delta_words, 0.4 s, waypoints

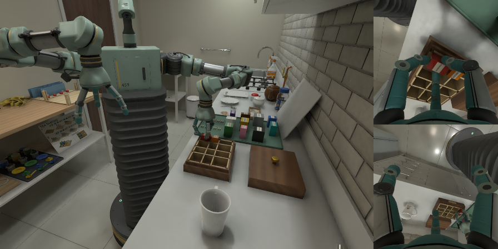R -290 250 603, 0 100 0, 49 0 87, 142, tips 0 -82 146, 71 41 146, -71 41 146. L 93 456 818, 2 100 0, 74 -1 67, 27, tips 0 21 146, 19 -10 146, -19 -11 146. Base. Camera 533, 1 44 90, 100 -1 0

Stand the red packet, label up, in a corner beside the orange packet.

R right 0 close 1t500500500i500500500m500500500 L down 3 away 1 close 13i500499500m500500500 B500500500
